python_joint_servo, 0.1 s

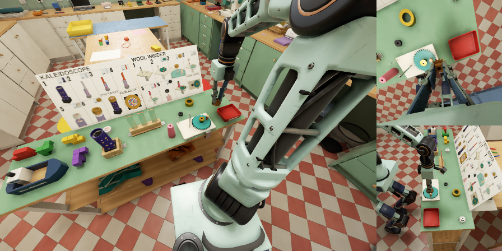R joints 49 13 37 107 -8 63 -16, 437 -120 936, 0 0 -100, 12 -99 0, 19. Torso joints 224. Camera -7 120 1352, 59 -12 -80, -20 -98 0
arm.servo_j([0.856, 0.221, 0.648, 1.868, -0.146, 1.104, -0.279])
arm.gripper.move(0.019)
torso.move(0.224)

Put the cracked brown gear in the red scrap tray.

arm.servo_j([0.887, 0.325, 0.591, 1.815, -0.203, 1.056, -0.332])
arm.gripper.move(0.011)
